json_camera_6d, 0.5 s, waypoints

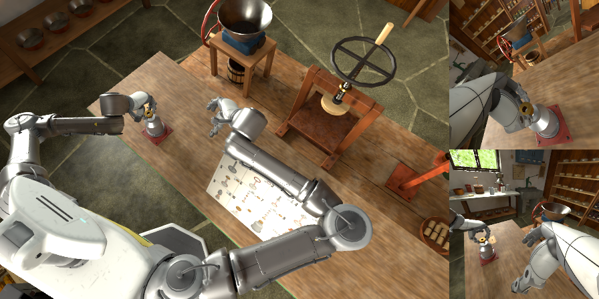R -46 -100 936, -50 35 79, 1 -91 41, 85, tips 10 0 134, 26 102 136, 7 101 135, -11 44 71. L -320 -153 1152, 0 41 91, -44 82 -37, 26, tips 15 -29 134, 26 -70 135, 5 -71 135, -11 -46 61. Base. Camera 1155, 0 -41 -91
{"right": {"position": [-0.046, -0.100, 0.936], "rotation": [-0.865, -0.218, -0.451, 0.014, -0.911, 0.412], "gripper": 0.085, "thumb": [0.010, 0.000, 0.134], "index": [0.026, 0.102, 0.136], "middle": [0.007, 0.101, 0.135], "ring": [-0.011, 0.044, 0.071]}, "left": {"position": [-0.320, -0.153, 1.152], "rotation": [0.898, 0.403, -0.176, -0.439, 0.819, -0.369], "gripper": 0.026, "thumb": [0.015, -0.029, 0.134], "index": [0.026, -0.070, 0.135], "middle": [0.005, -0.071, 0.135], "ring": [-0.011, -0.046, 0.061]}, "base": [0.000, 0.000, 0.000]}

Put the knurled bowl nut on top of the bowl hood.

{"right": {"position": [-0.046, -0.100, 0.936], "rotation": [-0.868, -0.211, -0.449, 0.012, -0.914, 0.406], "gripper": 0.086, "thumb": [0.010, 0.000, 0.134], "index": [0.026, 0.102, 0.135], "middle": [0.007, 0.102, 0.135], "ring": [-0.011, 0.043, 0.070]}, "left": {"position": [-0.320, -0.149, 1.162], "rotation": [0.898, 0.403, -0.177, -0.440, 0.819, -0.369], "gripper": 0.011, "thumb": [0.014, -0.062, 0.122], "index": [0.023, -0.054, 0.130], "middle": [0.006, -0.055, 0.128], "ring": [-0.011, -0.046, 0.060]}, "base": [0.000, 0.000, 0.000]}
